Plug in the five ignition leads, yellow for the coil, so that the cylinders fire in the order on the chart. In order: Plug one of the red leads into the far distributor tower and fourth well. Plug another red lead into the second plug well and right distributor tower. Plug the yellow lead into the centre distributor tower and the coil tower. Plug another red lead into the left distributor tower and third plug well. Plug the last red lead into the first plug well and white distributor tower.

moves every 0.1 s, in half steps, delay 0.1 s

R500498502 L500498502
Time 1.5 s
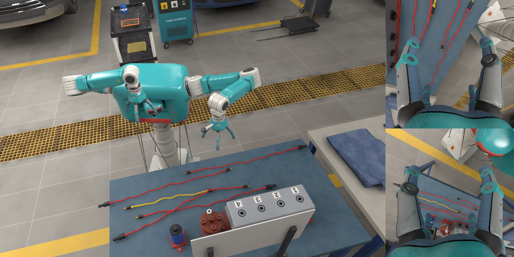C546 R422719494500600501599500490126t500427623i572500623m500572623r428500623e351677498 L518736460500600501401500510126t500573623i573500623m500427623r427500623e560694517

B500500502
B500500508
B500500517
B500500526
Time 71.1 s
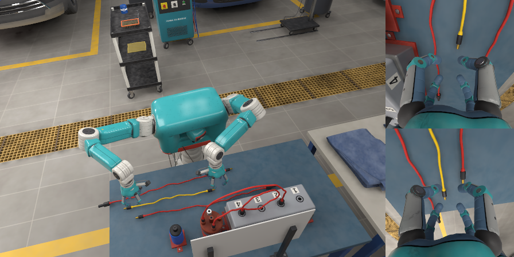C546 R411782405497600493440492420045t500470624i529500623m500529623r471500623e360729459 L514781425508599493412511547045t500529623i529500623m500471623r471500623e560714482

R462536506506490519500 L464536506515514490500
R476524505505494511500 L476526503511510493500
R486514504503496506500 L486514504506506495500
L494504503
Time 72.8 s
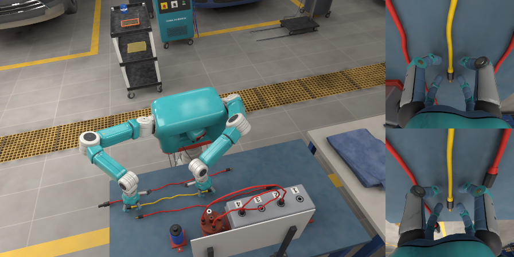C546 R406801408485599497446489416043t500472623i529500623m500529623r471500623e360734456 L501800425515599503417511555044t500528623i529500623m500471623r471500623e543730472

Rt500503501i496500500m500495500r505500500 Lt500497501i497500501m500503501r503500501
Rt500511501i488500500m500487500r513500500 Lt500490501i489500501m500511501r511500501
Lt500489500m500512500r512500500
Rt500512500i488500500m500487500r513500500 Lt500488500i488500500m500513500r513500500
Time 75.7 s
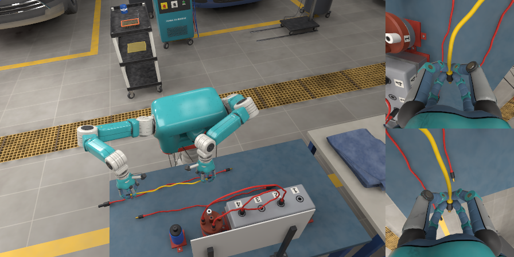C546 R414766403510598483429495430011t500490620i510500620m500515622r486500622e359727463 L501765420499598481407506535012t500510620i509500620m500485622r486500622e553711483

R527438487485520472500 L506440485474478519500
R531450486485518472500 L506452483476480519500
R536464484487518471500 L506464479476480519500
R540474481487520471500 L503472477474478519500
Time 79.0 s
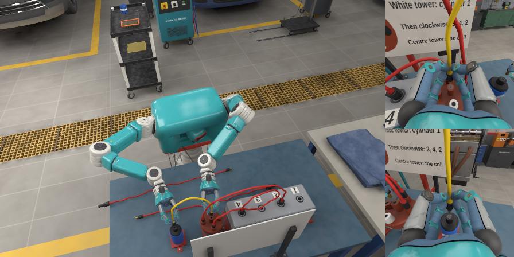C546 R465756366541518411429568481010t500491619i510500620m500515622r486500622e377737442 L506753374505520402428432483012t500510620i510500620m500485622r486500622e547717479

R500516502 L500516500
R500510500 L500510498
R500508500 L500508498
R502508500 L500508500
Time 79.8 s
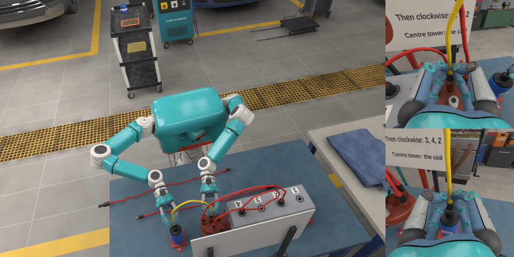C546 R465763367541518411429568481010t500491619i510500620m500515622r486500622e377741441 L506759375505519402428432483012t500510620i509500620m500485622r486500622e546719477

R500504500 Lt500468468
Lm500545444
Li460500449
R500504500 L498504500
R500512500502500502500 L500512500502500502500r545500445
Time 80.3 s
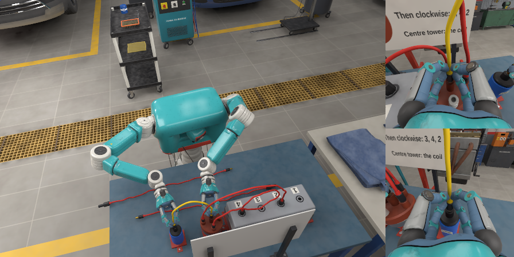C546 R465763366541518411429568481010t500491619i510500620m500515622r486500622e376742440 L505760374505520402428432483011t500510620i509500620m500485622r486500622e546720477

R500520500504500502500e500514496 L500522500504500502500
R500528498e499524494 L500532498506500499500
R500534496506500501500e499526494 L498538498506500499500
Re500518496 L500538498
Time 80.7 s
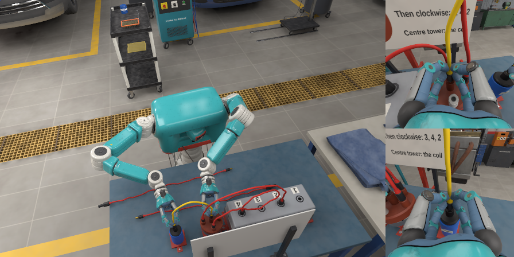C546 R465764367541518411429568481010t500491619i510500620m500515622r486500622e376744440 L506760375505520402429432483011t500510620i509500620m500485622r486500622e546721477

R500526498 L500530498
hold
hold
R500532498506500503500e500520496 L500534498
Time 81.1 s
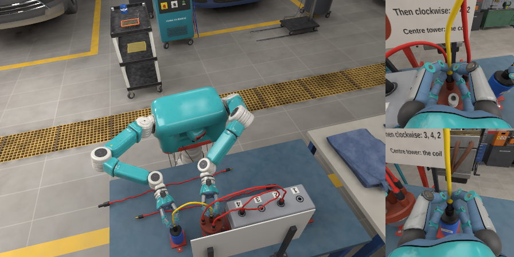C546 R465765366541518411429568481010t500491619i510500620m500515622r486500622e376745440 L505761375505520402429432483011t500510620i509500620m500486622r486500622e546721476

R500538498e501528494 L500538498508500501500
hold
R500538498
hold
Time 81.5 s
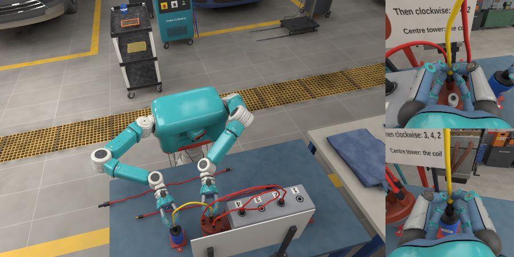C546 R465765366541518411429568481010t500491619i510500620m500515622r486500621e376748439 L505761375505520402429432482011t500510620i509500620m500486622r486500622e546721476

hold
R500528500506500501500 L500528498506502499500
R500518500 L500516500
R500506500504500502500 L500506500502500500500
R500498502500500500500 L500498502500500500500
R500496502 L500496502
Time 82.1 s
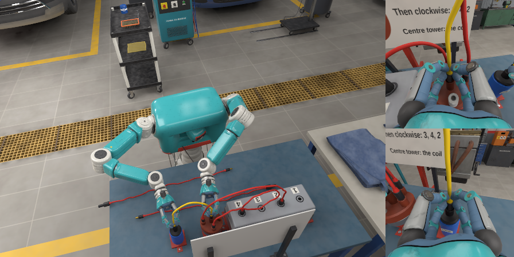C546 R465765366541519411429568481010t500491619i510500620m500515622r486500622e376747439 L505761375505520402429432482011t500510620i509500620m500486622r486500622e546721476

hold
L500496502t500469471i461500453m500545449r545500449
Lt500473477i464500462m500542458r542500458
Rt500531470i460500451m500454445r545500446 Lt500475481i466500468m500540464r540500464
Rt500523480i467500467m500460462r539500463 Lt500483488i474500479m500532476r532500476
Rt500503497i490500493m500484490r516500490 Lt500500499i496500496m500511494r510500494
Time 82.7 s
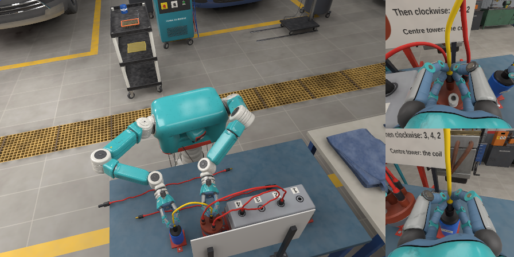C546 R465765366541518411429568481010t500491619i510500620m500515622r486500622e376747439 L505761375505520402429432482011t500510620i509500620m500485622r486500622e547720477

Rt500486503i512500503m500507501r493500501 Lt500513502i513500502m500493500r492500500
Rt500484503i516500503m500510501r489500501 Lt500515503i516500503m500490501r490500501
Rt500483503i517500503m500511501r489500501 Lt500516503i516500503m500490501r490500501
Rt500492502i511500502m500509501r491500501 Lt500507502i510500502r492500501
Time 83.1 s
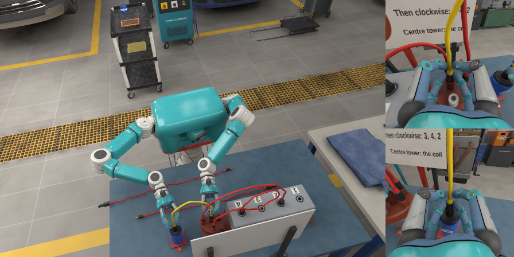C546 R465765366541518411429568481020t500485621i514500621m500518622r483500622e376747439 L505761375505520402429432483021t500516621i514500621m500482622r482500622e547720477

Rt500499501i503500501m500503501r497500501 Lt500501500i503500500m500497500r497500500
R498498502t500496500i504500500m500505500r495500500 L498498504t500503500i504500500m500496500r496500500
R495496511t500493500i507500500m500507500r493500500 L499496512t500503500i503500500
R488494521 L499494522
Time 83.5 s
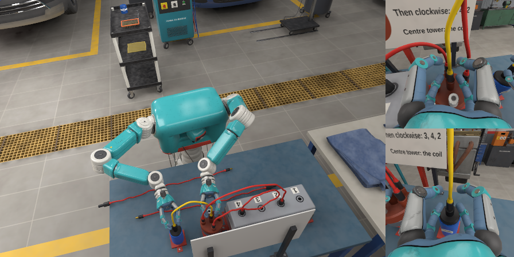C546 R465765366541518411429568481040t500473623i527500623m500527624r473500623e376747439 L505761375505520402429432482039t500526623i526500623m500474623r473500623e547720477

R480490539502498502500 L497490543502502498500
R474484555503496508500 L497484561506504495500e515456528
R468476570504492514500 L497476579511508493500e521440544
R461474579508488517500 L498474589515512490500e526436551
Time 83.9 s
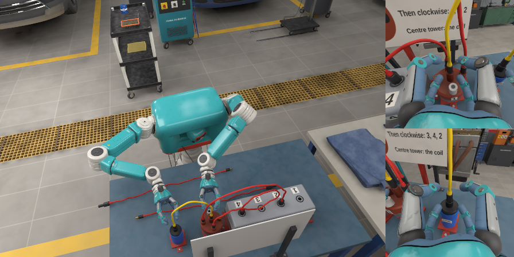C546 R461764374542521412428566481053t500467623i533500623m500533623r467500623e370745443 L505759383504522403427434482045t500529623i529500623m500471623r471500623e549714480

R456476574510484521500 L502480586521516488500e530438555
R453484560513482527500 L507486578524518485500e528446555
R450496542513480529500 L513496563524518483500
R451504530513480529500 L516506553526518481500
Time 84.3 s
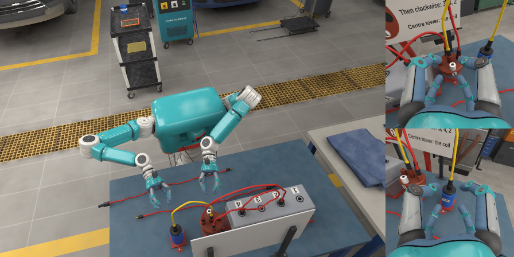C546 R452760389547534418420556477054t500466623i534500623m500534623r467500623e359737457 L506756401496536407420443482045t500529623i529500623m500471623r471500623e556701492

R452508522514480531500 L519512546526518483500e530478533
R452510518514480531500 L521514544526520483500e537490524
R451510516514480531500 L523514542526520483500e540496519
R449514516514480531500 L521514540526520483500e538500516
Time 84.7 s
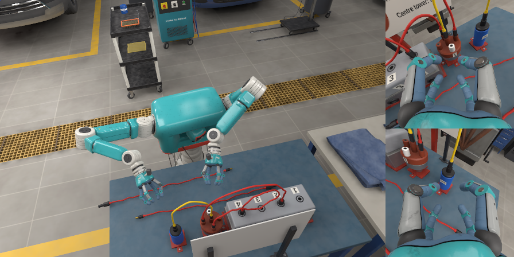C546 R442762395549552430414540470054t500466623i534500623m500534623r467500623e352734467 L510759411489554416411457484045t500529623i529500623m500471623r471500623e563696500

R450512518513480529500 L521514542526520483500e532500516
R452512518513480529500 L521516542526518481500
R452512518514478531500 L521516542526518481500
R452512518514478531500 L521516542526520483500
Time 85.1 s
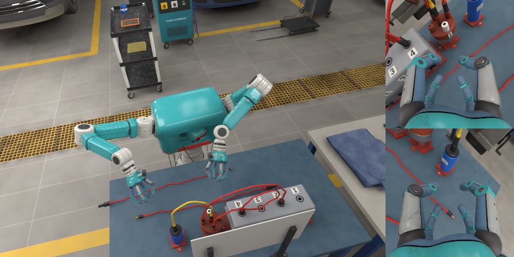C546 R431765399546569444412525460054t500466623i534500623m500534623r467500623e349734472 L514763421486570430405472491045t500529623i529500623m500471623r471500623e570696504

R451512516514480531500 L521516542526520483500
R451512516514480531500 L521514542526520481500
R452514518514480531500 L519514542526520481500
R452514518514480531500 L519516542526520483500
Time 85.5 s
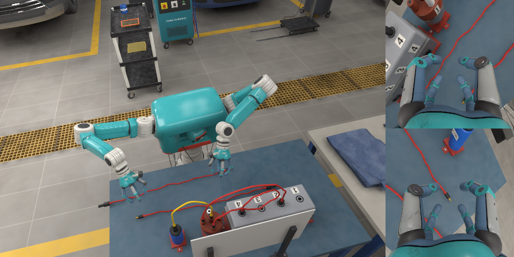C546 R420769402536583459415511448054t500466623i534500623m500534623r467500623e349734474 L519767430487584447401486501045t500529623i529500623m500471623r471500623e576698504

R451514516514480531500 L521516542526520483500
R453514515514480531500 L521514542526520483500
R453512515514482531500 L521516542526520483500
R454512517513482529500 L521516540526520483500
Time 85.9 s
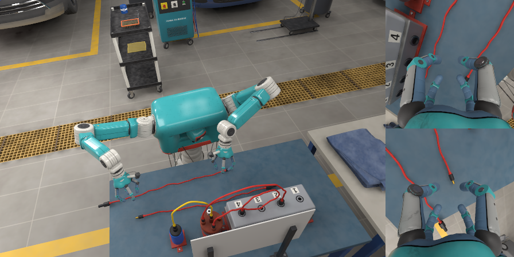C546 R411772406524593471422500437054t500466623i534500623m500534623r467500623e349734473 L523770438491593464401496512045t500529623i529500623m500471623r471500623e580701503

R452516518513480529500 L519518540526518483500e497504492
R450522518516480530500 L519524542526518481500e493502491
R450532518516480530500 L519532544524520481500e495506489
R452542518514480531500 L521542544524520483500e496512484
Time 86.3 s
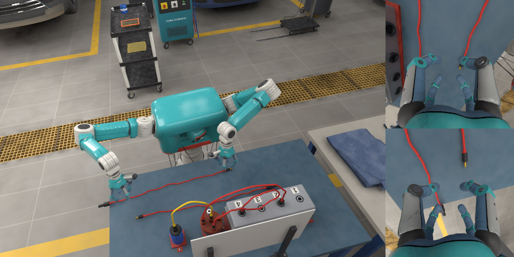C546 R399776410504599485435491424054t500466623i534500623m500534623r467500623e349734472 L528775448501599485404506528045t500529623i529500623m500471623r471500623e580702502

R456544517511482527500 L519546540522516485500
R459542515508486521500 L516544534521514488500
R469534512508490515500 L513534527515510490500
R481522508505494511500 L508522517507506493500
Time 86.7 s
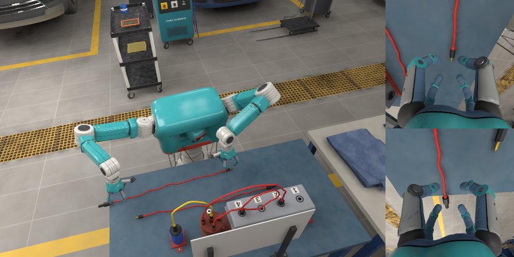C546 R389786414486599493448487415054t500466623i534500623m500534623r467500623e349736473 L532785457512599501410510542045t500529623i529500623m500471623r471500623e579705498

R491510505 L503508510504504496500
L500500504
hold
hold
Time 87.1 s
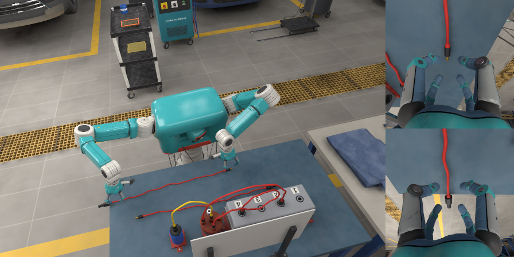C546 R386789415482598495451487414054t500466623i534500623m500534623r467500623e348736473 L533788460515599505412511545045t500529623i529500623m500471623r471500623e579706496

L492508497
L483522494500504500500
L477536491500506500500
L473542489500506502500
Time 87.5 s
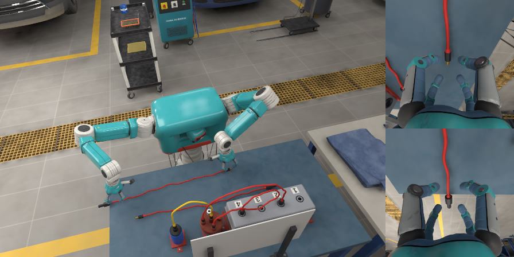C546 R386789415482598495451487414054t500466623i534500623m500534623r467500623e348736473 L531792459515599505413511547045t500529623i529500623m500471623r471500623e577707494

L477538493500506500500
L485530496e480508482
R500496502 L494518499
L496510500
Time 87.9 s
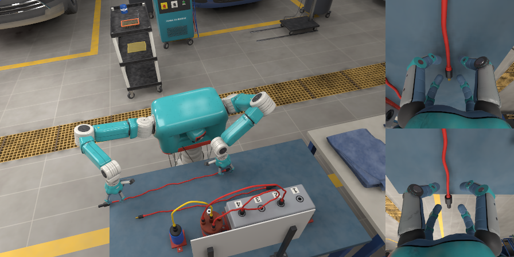C546 R386789415482598495451487414054t500466623i534500623m500534623r467500623e348736473 L527800457516599505414511550045t500529623i529500623m500471623r471500623e572711488

L498506500
L500506500
Lt500493501i493500501m500509500r508500500
Lt500489501i489500501m500512500r512500500
Lt500489500i489500500m500513500r512500500
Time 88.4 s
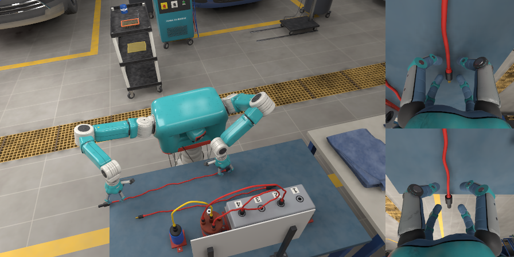C546 R386789415482598495451487414054t500466623i534500623m500534623r467500623e348736473 L527800457515599504414511550042t500527623i527500623m500472623r472500623e572711488

Lt500488500i488500500m500513500r513500500
Lt500492496i488500495m500513494r513500494
Lt500478485i469500477m500533474r533500475
L502502504500500500500t500466469i457500452m500547448r546500449
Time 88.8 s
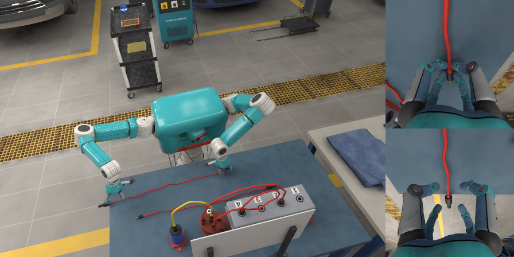C546 R386789415482598495451487414054t500466623i534500623m500534623r467500623e348736473 L527801457515599504414511550015t500512622i513500622m500484624r483500623e572711488

Lt500468472i459500455m500546449
L500494502t500473479i464500466m500542461r541500462
L500488502t500475481i466500469m500540464r539500466
L502474502
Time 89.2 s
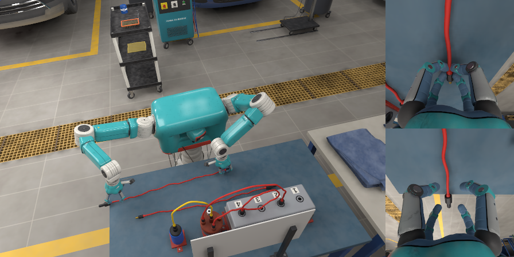C546 R386789415482598495451487414054t500466623i534500623m500534623r467500623e348736473 L527801457515599504414511550011t500509620i510500620m500485622r485500622e572711488

L506462501
L514454500
L527454503
L539460504
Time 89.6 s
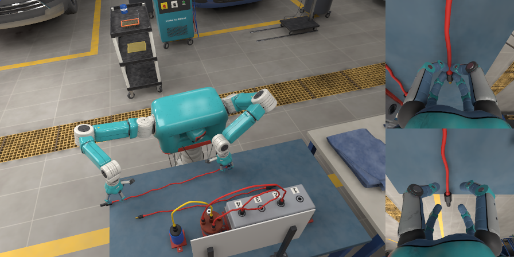C546 R386789415482598495451487414054t500466623i534500623m500534623r467500623e348736473 L529794457515599504414511550011t500510620i510500620m500485622r485500622e574709491

L545468503
L540478501
L530488503e518496518
L516494502
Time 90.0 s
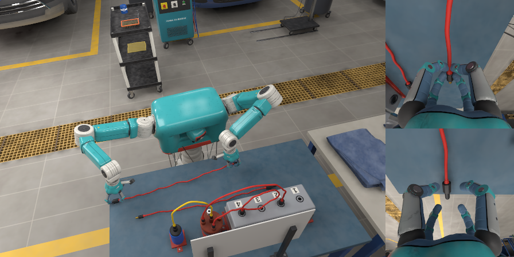C546 R386789415482598495451487414054t500466623i534500623m500534623r467500623e348736473 L537788457515599504414511550011t500510620i510500620m500485622r485500622e582708497

Li465500468
hold
hold
R503510506 L500498502
R507522509500498500500
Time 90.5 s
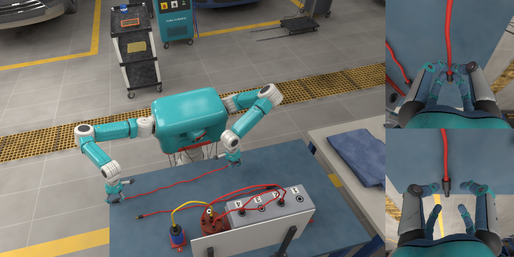C546 R386789415482598495451487414054t500466623i534500623m500534623r467500623e348736473 L539787457515599504414511550011t500510620i510500620m500485622r485500622e583707498

R511536511
R514540513
R511536511
R507526507
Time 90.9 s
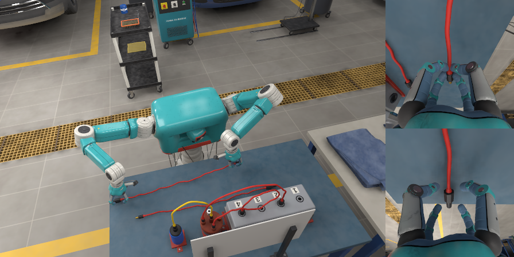C546 R388797417482598495452487413054t500466623i534500623m500534623r467500623e348737472 L539788457515599504414511550011t500510620i510500620m500485622r485500622e583707498

R504518504
R502512502
hold
Rt500503501i496500500m500495500r504500500
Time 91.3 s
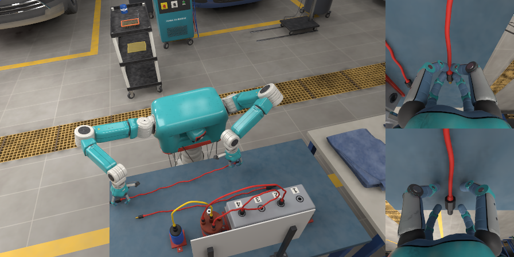C546 R389800418482598495452487413053t500468623i534500623m500534623r467500623e348738472 L540787457515599504414511550011t500510620i510500620m500485622r485500622e583707498

Rt500511501i488500500m500487500r512500500
Rr512500500
Rt500512500i488500500m500487500r512500500
Rt500512500i487500500m500487500r513500500
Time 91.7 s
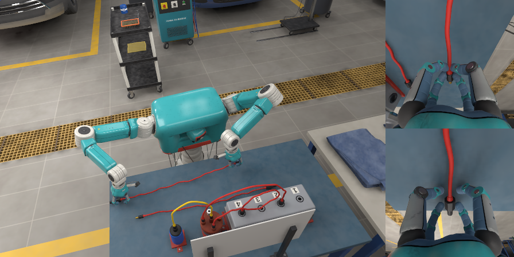C546 R389801418482598495452487413032t500478623i524500623m500524624r476500623e348738471 L540788457515599504414511550011t500510620i510500620m500485622r485500622e583707498

Rt500510500i488500500m500499499r500500499
Rt500513492i479500487m500475485r524500486
Rt500529476i460500463m500453459r547500460
R500498500t500536463i457500443m500448438r552500440
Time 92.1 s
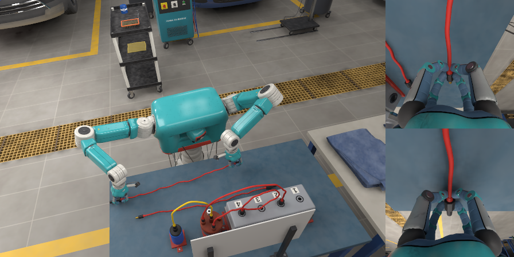C546 R389801418482598495452487413018t500489621i512500621m500520623r479500623e348738471 L539788457515599504414511550011t500510620i510500620m500485622r485500622e583707498

R502486502t500531472i460500455m500450448r549500450
R506474503t500532468i459500449m500449441r550500443
R508458503t500528475i462500459m500451450r548500453
R509446505t500524481i466500468m500454460r544500462
